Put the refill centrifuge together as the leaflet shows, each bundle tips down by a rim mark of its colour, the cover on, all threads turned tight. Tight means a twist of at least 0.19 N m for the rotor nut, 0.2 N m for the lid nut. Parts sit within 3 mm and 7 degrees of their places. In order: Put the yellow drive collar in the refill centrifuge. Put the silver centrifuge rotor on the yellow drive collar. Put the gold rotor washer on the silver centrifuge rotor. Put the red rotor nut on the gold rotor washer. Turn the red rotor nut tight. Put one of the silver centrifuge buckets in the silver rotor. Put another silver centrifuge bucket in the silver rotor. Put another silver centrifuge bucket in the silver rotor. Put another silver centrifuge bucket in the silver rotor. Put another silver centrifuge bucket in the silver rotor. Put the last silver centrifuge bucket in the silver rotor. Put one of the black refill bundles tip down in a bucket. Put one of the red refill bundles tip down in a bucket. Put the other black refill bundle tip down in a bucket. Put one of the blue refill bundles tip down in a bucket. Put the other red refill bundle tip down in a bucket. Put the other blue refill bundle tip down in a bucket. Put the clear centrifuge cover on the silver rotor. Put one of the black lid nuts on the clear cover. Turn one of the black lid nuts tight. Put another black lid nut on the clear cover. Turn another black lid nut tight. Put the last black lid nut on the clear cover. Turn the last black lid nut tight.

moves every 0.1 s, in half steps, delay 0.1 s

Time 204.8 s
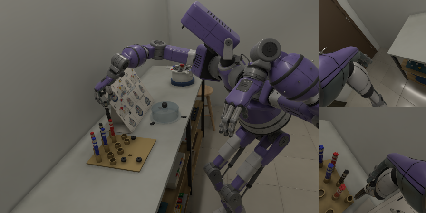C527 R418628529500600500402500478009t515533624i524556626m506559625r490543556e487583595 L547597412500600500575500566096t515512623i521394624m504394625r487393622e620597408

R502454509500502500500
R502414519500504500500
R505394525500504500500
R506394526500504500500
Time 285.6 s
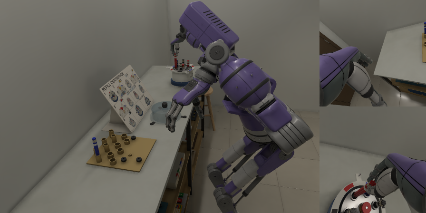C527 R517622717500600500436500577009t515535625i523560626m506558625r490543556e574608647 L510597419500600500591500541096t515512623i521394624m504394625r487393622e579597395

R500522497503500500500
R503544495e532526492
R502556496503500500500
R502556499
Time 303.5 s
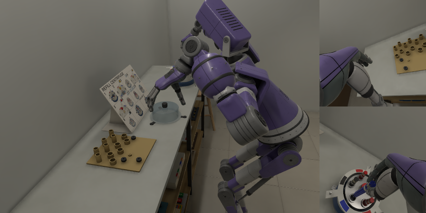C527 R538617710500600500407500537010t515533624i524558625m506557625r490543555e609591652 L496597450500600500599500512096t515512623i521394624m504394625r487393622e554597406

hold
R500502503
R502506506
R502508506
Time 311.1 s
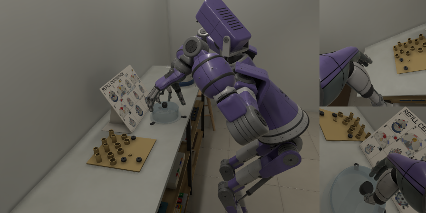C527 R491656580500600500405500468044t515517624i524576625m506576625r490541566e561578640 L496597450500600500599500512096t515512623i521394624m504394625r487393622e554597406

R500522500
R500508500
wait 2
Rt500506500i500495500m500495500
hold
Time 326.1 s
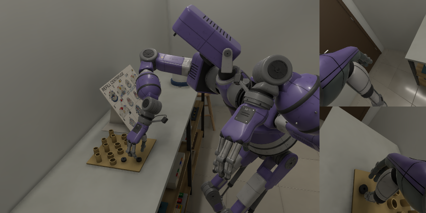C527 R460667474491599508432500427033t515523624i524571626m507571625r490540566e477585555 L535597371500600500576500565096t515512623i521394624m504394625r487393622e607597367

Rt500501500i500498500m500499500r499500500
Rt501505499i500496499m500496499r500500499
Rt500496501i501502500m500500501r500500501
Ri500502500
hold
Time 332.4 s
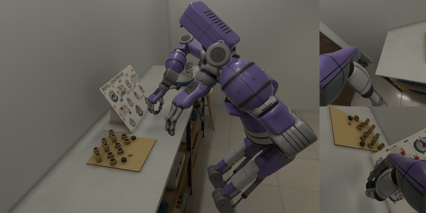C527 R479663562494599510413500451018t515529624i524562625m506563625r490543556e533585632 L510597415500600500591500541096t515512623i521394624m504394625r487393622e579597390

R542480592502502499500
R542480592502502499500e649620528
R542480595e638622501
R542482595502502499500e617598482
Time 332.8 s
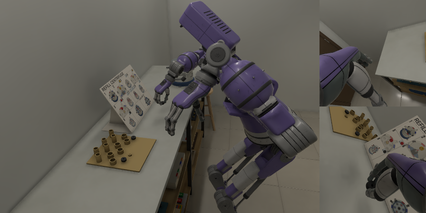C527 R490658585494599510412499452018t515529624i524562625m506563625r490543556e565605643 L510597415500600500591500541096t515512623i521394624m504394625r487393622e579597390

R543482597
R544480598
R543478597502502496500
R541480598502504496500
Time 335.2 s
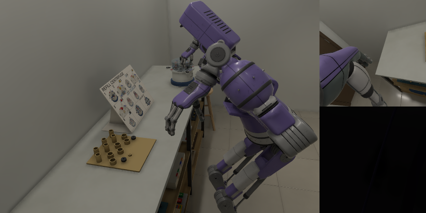C527 R537640690495599511409500458018t515529624i524562625m506563625r490543556e591617638 L510597415500600500591500541096t515512623i521394624m504394625r487393622e579597390

Re506492501
Re514480501
Re520474499
R500500500e520470499
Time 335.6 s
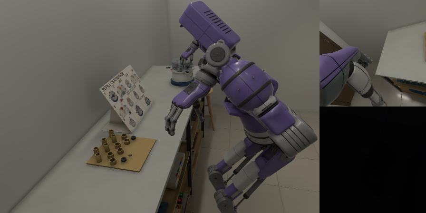C527 R537640690495599511409501458018t515529624i524562625m506563625r490543556e593615638 L510597415500600500591500541096t515512623i521394624m504394625r487393622e579597390

Re520464499
Re517466499
Re516464500
Re512462498
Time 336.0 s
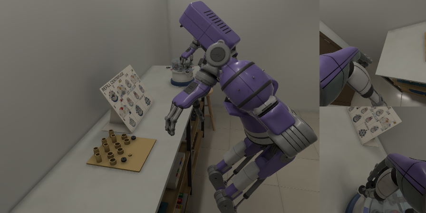C527 R537640690495599511409501458018t515529624i524562625m506563625r490543556e597608638 L510597415500600500591500541096t515512623i521394624m504394625r487393622e579597390

Re510462497
Re507458499
Re503462500
Re503468497
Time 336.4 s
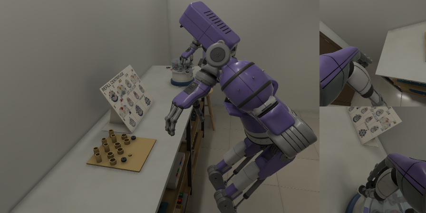C527 R537640690495599511409501458018t515529624i524562625m506563625r490543556e599599637 L510597415500600500591500541096t515512623i521394624m504394625r487393622e578597390

hold
hold
hold
hold
R503504500
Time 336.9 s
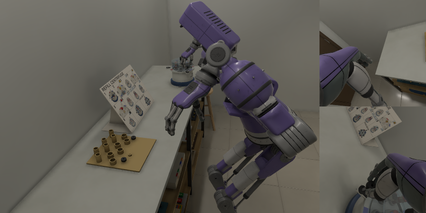C527 R537640690495599511409500458018t515529624i524562625m506563625r490543556e599595637 L510597415500600500591500541096t515512623i521394624m504394625r487393622e578597390

R503508500
R503510500
R502512499
R500512500
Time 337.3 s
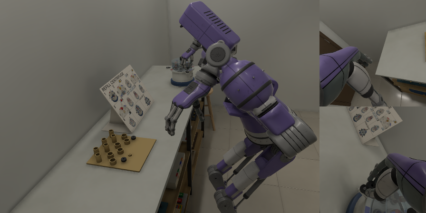C527 R537642690495599511409500459018t515529624i524562625m506563625r490543556e600596637 L510597415500600500591500541096t515512623i521394624m504394625r487393622e578597390

R500512500e502514499
R500512500
R500510500t501516495i498490496m500491496
R500510500
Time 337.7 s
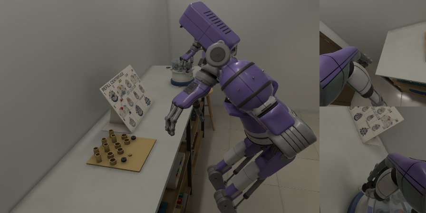C527 R537644690495599511409500459017t515529624i524562625m506563625r490543556e600598637 L510597415500600500591500541096t515512623i521394624m504394625r487393622e578597390

R500512500
R500512500
R500510500e502514499
Re502514499
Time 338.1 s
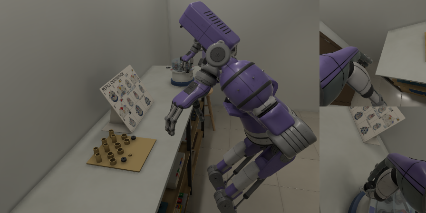C527 R537646690495599511409500458017t514529624i523561625m506562624r490543556e600599637 L510597415500600500591500541096t515512623i521394624m504394625r487393622e578597390

R501500502t503517495i499492498m500492497e498492501
hold
hold
hold
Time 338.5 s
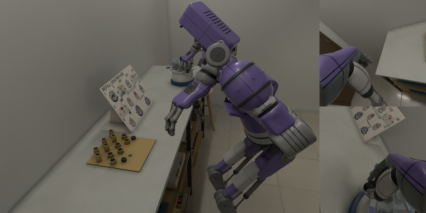C527 R537646690495599511409500458018t514529624i524561625m506562625r490543556e600599637 L510597415500600500591500541096t515512623i521394624m504394625r487393622e578597390

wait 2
Rt501509498i499495499m500496499
Rt500501500i500499500m500499500
Rt500499500i500501500m500501500
Rt500499500i500502500m500501500
Rt500498500i500502500m500502500
Rt500497500i500502500m500502500
Ri500503500m500503500
Rt500499500i500502500
Ri500503500r500499502
Rt501500500r500499505
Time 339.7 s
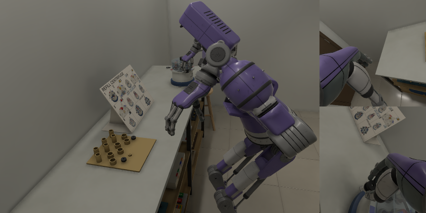C527 R537646690495599511409500459027t514525624i524566626m506567625r490543556e600599637 L510597415500600500591500541096t515512623i521394624m504394625r487393622e578597390

R501500489501500502500r500499505
R502500467509500505500t501501500r500499506e548520476
R515500462514500507500m500501500r500499505e564534468 Le498500501
R545498479515500509500r500499504e562544465
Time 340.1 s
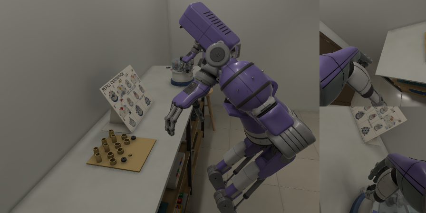C527 R538647686493598516409500459027t515525624i524568625m506568625r490541563e605600635 L510597415500600500591500541096t515512623i521394624m504394625r487393622e578597390

R543502514514500507500e528544480
R506504555e467524517
R462502557r500500501
R430502529m497492499
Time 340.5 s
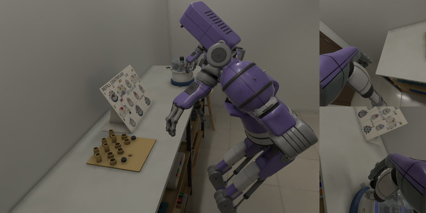C527 R542646689488597523410499457033t515526624i524568625m510580627r490540565e609608632 L510597414500600500591500541096t515512623i521394624m504394625r487393622e578597390

R442504483m498489498
R487498443m499497500
R530496442m499500500
R561498476t506513499e550504469
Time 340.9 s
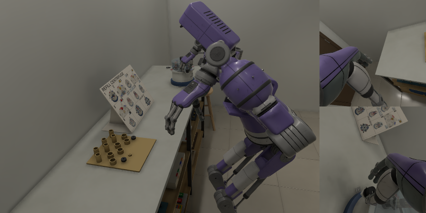C527 R536647685490597523409500459035t512518625i524568626m506567625r490540566e607609633 L510597415500600500591500541096t515512623i521394624m504394625r487393622e578597390

R557502526t502505499m500501500
R513502564t500501500
R463500559t500499500
R430504531
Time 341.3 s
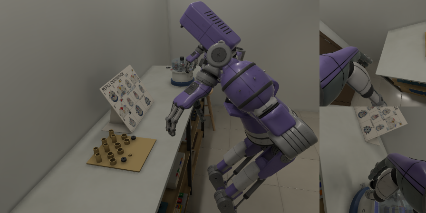C527 R542646689488597523410499457032t515526624i524568626m510580627r490540566e609609632 L511597414500600500591500541096t515512623i521394624m504394625r487393622e578597390

R442506483m498489497
R486500442m500498499e537498482
R532496441
R561496476t507513499
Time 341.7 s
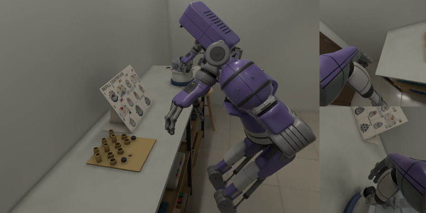C527 R536647685490597523409500459035t512518625i524568626m506567625r490540566e607608633 L510597415500600500591500541096t515512623i521394624m504394625r487393622e578597390

R557502526t502505500m500501501
R513504564t500501500
R464502558t499499500
R432504530m496492499
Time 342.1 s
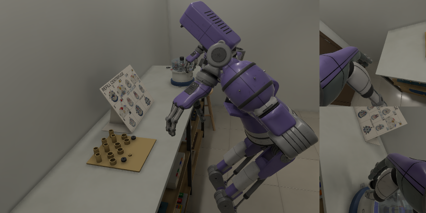C527 R542646689488597523409499457033t516526624i524568626m510580628r490540566e609609632 L511597414500600500591500541096t515512623i521394624m504394625r487393622e578597390

R442506483m498489497e493496504
R487500443m500498499e540496480
R532496441
R561496476t508512500
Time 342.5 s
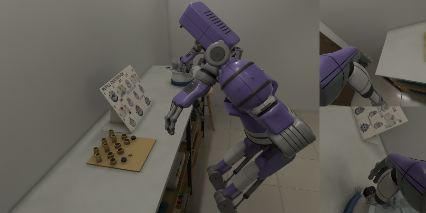C527 R536647685490597523409500459035t511518625i524568626m506567625r490540566e607608633 L510597415500600500591500541096t515512623i521394624m504394625r487393622e578597390

R556500524t503505500
R512504562t501501500
R464502558t499499500
R432506530
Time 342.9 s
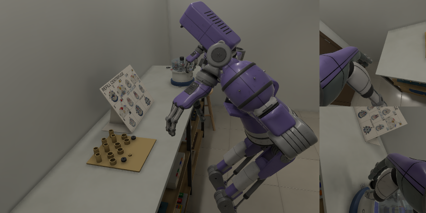C527 R542646689488597523409499457032t516526625i524568626m510579627r490540566e609609632 L511597414500600500591500541096t515512623i521394624m504394625r487393622e578597390

R445506483m497490499e494496502
R484500443m499498500e539498481 Le507494502
R530498442t502506499 Le496502498
R562496475t507513499m501501500
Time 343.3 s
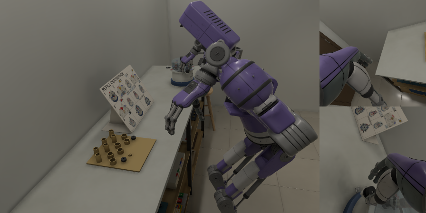C527 R535647685490597523409500459036t511516625i524568626m506567625r490540566e607608634 L510597415500600500591500541096t515512623i521394624m504394625r487393622e579596390

R557500523t503506499
R513502564t500501500
R466502559
R432506527e452488526
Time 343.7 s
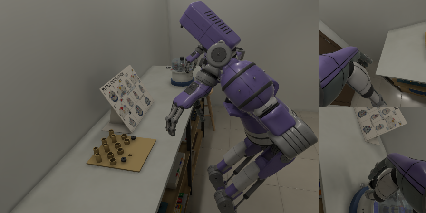C527 R542646690488597522409499457033t515526624i524569626m510580628r490540566e609609632 L510597414500600500591500541096t515512623i521394624m504394625r487393622e578597390

R444506482m497490497e494490505
R486500442m499498499
R532496441
R561496476t508513499
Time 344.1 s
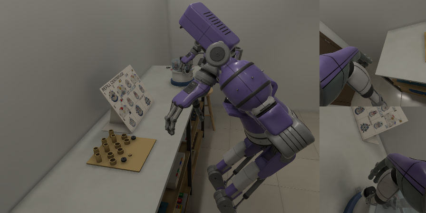C527 R535647685490597523409500459036t511517625i524568626m506567625r490540566e607608633 L510597415500600500591500541096t515512623i521394624m504394625r487393622e577598390

R559500524t503506499
R513502564t501501500
R479502566
R482506551t499499500
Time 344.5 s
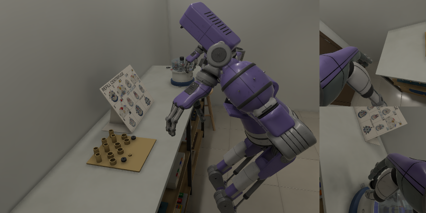C527 R542646690488597522410499457033t516526624i524568626m510580627r490540566e609609632 L511597414500600500591500541096t515512623i521394624m504394625r487393622e578597390

Rm498487498
R508504509i497489498m499492498
Ri497485498
R497504500i497482497m500496499
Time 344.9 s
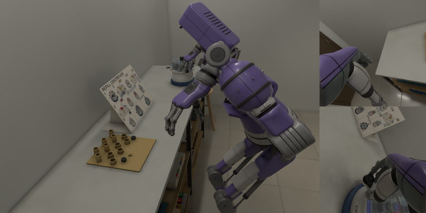C527 R540646694489597523409499458032t515526624i525580626m506567625r490540566e603608635 L510597415500600500591500541096t515512623i521394624m504394625r487393622e577597390

R466504487i497480497e495492504
R451504468i498481496m501500500
R478502445i499488497m501503501
R520500439i501504501m500504501
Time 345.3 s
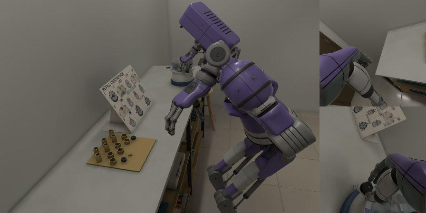C527 R534647689490597523409500459029t511518625i522560623m506564624r490540566e604607635 L510597415500600500591500541096t515512623i521394624m504394625r487393622e578597390

R556498467t507511500i501509503
R564498512
R523500556t501502500e470494520
R472502564t500499500e436484539
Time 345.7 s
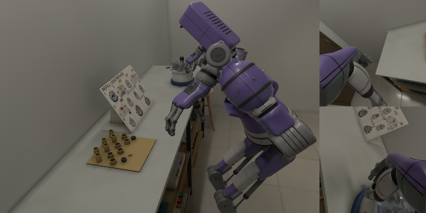C527 R544647686489597523409499458027t516526625i523567625m507569625r490540566e612610630 L510597415500600500591500541096t515512623i521394624m504394625r487393622e578597390

R434504539i500501500m497497500e446486532
R437510492m497488498
R477502449m499497500
R523496437m499500500
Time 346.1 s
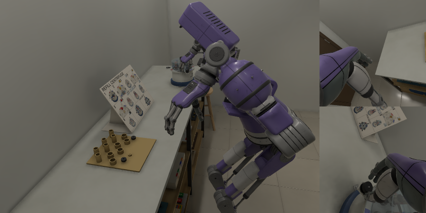C527 R533647690490597523409500459036t512517625i523569626m506567625r490540566e603607635 L510597416500600500591500541096t515512623i521394624m504394625r487393622e578597390

R556496467t506512499m500501500
R564500515
R521502558t500502500
R475502564e438484538
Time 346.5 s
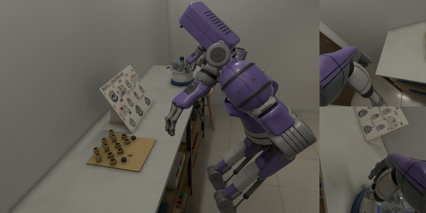C527 R544647686489597523409499458028t516526624i523569626m507570625r490540566e612610630 L510597415500600500591500541096t515512623i521394624m504394625r487393622e578597390

R437504536t499499500e449484529
R438506491m498488498
R478502448m500497499
R522498438
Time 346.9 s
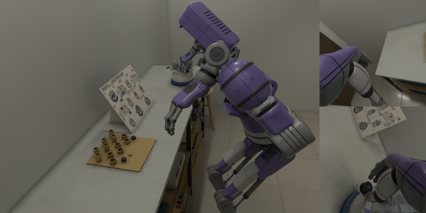C527 R533647690490597523409500459035t511518625i523569626m506567625r490540566e603607635 L510597416500600500591500541096t515512623i521394624m504394625r487393622e578597390

R556498467t507512499m500501500
R564500515
R526502557t501502500e474494516
R475502564t500499500e439482537
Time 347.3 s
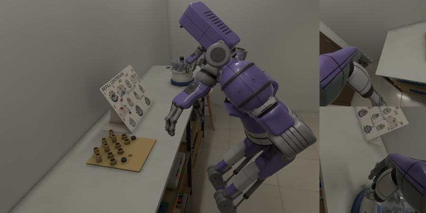C527 R544647686489597522409499458027t515527624i523569626m508570625r490540566e612610630 L510597415500600500591500541096t515512623i521394624m504394625r487393622e578597390

R437504536m497494499
R437506492m497488497
R477500449m499497499
R523498437m500500501
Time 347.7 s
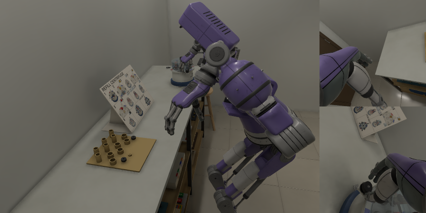C527 R533647690490597523409500459035t512518625i523569626m506567625r490540566e603607635 L510597416500600500591500541096t515512623i521394624m504394625r487393622e578597390

R556498467t506512500m501501501
R561500515
R523502556t501502500e473492517
R475502564t500499500e438482538
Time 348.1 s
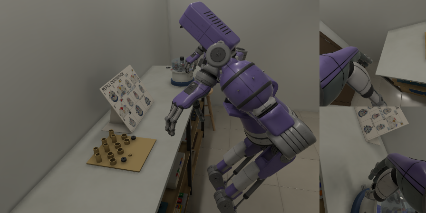C527 R544647686489597523409499458027t515527625i523569626m508570626r490540566e612610630 L510597415500600500591500541096t515512623i521394624m504394625r487393622e578597390

R438504535
R438506491m497488497
R478502448m499497499
R523498437
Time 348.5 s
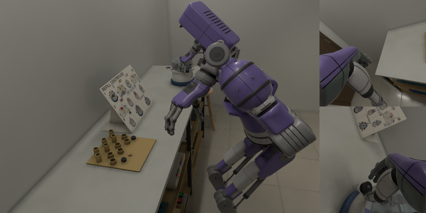C527 R533647690490597523409500459035t511518625i523569626m506567625r490540566e603607635 L510597416500600500591500541096t515512623i521394624m504394625r487393622e578597390

R557496466t507511499m500501500
R561500515t503508499e524498485
R524502558t501502500
R481502565497496500500
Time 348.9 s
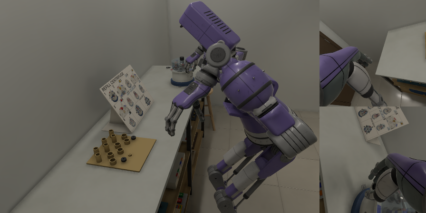C527 R544647686489597523409500458028t515526624i523569626m507570625r490540566e613609630 L510597415500600500591500541096t515512623i521394624m504394625r487393622e578597390

R460502540501484502500t500499500m497497500
R467508504500472497500m496486498
R485504494500468497500i499497499m498491498
R496500495497464497500m499498500
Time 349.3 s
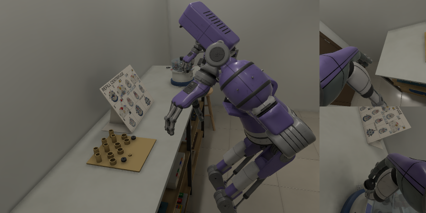C527 R537647691486597519417499444027t515526624i524569626m507568625r490540566e601608636 L510597416500600500591500541096t515512623i521394624m504394625r487393622e578597390

R499500498497464497500m500501500
R497500500497462497500m500502500
R498500501497464497500
R498500501497468497500
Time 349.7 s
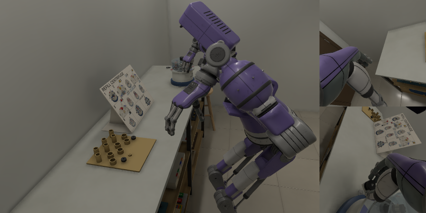C527 R537647690483598513436499423027t515526624i524568625m506568625r490540566e591606640 L510597415500600500591500541096t515512623i521394624m504394625r487393622e578597390

R498500501499482498500
hold
R500500500500500497500
hold
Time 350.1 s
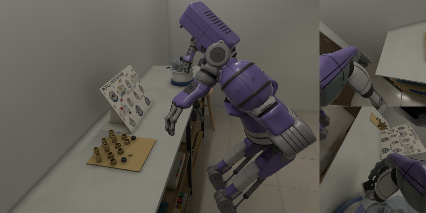C527 R537647690482598510446499416027t515526624i524568625m506568625r490540566e583604642 L510597415500600500591500541096t515512623i521394624m504394625r487393622e578597390

hold
Rt500503500i500497500m500497500
Rt500505500i500496500m500496500
R502502499m500496500
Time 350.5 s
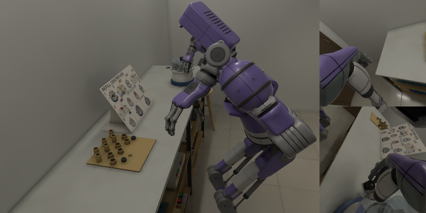C527 R537647690483598510445500416025t515527624i524567625m506567625r490540566e582604642 L510597415500600500591500541096t515512623i521394624m504394625r487393622e578597390

Rt500499500i500496500m500496500
Rm500496501
Ri500496500m500496500
Ri500501500m500495500
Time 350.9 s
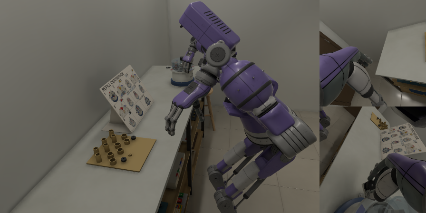C527 R537647690483598510445500416021t515526625i524563625m506562626r490540566e583604642 L510597415500600500591500541096t515512623i521394624m504394625r487393622e578597390

Rt501510498i499497499m500497498r500500499
Rt502522494i498492497m500493496r500500497
Rt502523493i498490497m500491495
Rt502522493i499489497m500490496r500500497
Rr500500497
Rt502522492m499489495
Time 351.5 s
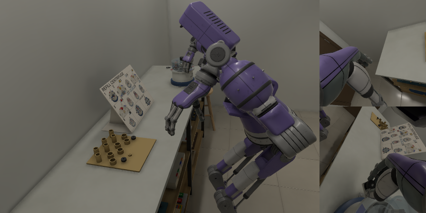C527 R537648690483598510445500416017t515529624i524562625m506561625r490540563e583604642 L510597415500600500591500541096t515512623i521394624m504394625r487393622e578597390

Rt502524492i498489496r500500497
Rt502526490i497488495m499488494
Rr500501497
Rt502527490m500488494r500501497
Ri498487496m500487494
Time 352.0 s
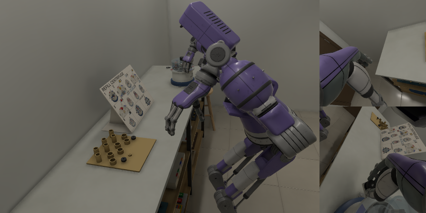C527 R537648690484598510445500416017t515529624i524562625m505561625r490541558e583604642 L510597415500600500591500541096t515512623i521394624m504394625r487393622e578597390

Rt502528490r500501498
Rt502528489i498486495
Rt503529489r500501499
Rm500486494
hold
hold
R499500498
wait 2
R500500497500512500500
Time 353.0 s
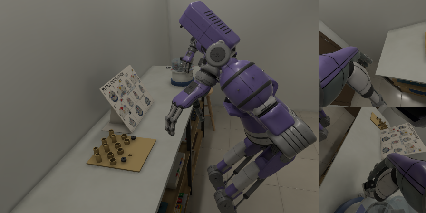C527 R537648690484598510445500416017t516529624i524561625m507560625r490543555e583604642 L510597415500600500591500541096t515512623i521394624m504394625r487393622e578597390

R500500497500524500500e541502493
R500498497500528500500
R499498498500528500500
R499500498500526503500
